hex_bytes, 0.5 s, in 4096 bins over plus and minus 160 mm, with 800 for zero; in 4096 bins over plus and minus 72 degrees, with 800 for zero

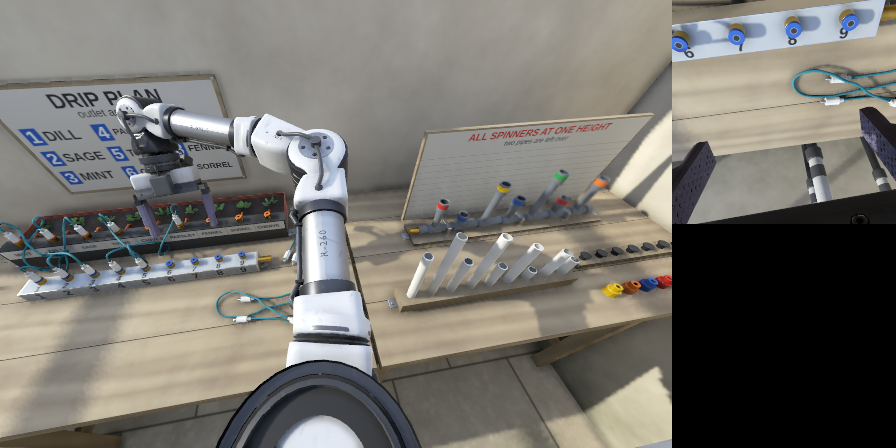R -332 397 372, 14 88 -45, 96 0 29, 108. Base. Head -9 46. Camera 574, 0 72 69, 100 0 0

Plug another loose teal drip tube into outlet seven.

704B859977E96357CB05B800800800800800
